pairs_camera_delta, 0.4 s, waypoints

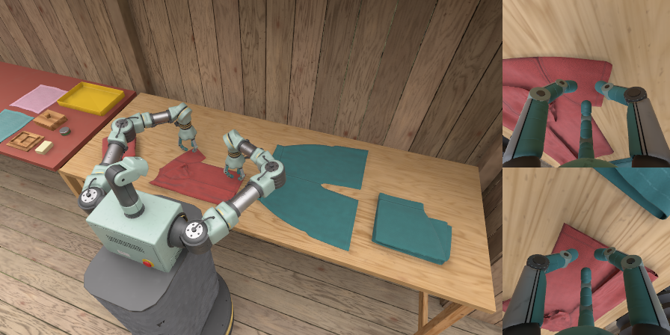R -72 38 1565, 3 68 74, -36 69 -62, 29, tips 0 -23 146, 20 11 147, -20 11 146. L -323 -106 1692, 3 67 74, 27 -72 64, 32, tips 0 24 147, 21 -12 147, -21 -12 147. Base. Camera 1226, -3 -67 -74

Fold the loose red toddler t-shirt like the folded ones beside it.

R: position x=-33 y=+66 z=-56 rotation rx=-0.2 ry=-0.1 rz=+0.1 grip=+1 thumb thumb_x=+0 thumb_y=+0 thumb_z=+0 index index_x=+1 index_y=+0 index_z=+0 middle middle_x=-1 middle_y=+0 middle_z=+0 | L: position x=-31 y=+71 z=-62 rotation rx=-0.1 ry=+3.5 rz=+3.7 grip=+1 thumb thumb_x=+0 thumb_y=-1 thumb_z=+1 index index_x=+0 index_y=+0 index_z=+0 middle middle_x=+0 middle_y=+0 middle_z=+0 | base forward=+0 left=+0 turn_left=+0.0
